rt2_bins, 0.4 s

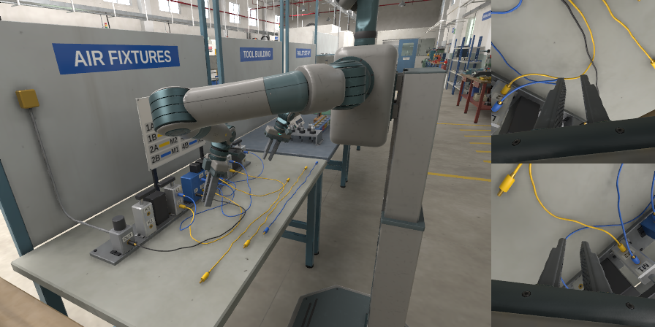R 519 -291 946, 39 9 -92, 71 61 36, 25. L 521 273 962, 21 25 -94, -78 63 0, 26. Base. Camera -47 1017 1448, 44 -83 -35, -89 -45 -5

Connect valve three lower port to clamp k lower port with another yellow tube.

0 93 127 119 107 145 77 206 93 190 118 128 127 180 204 128 128 128
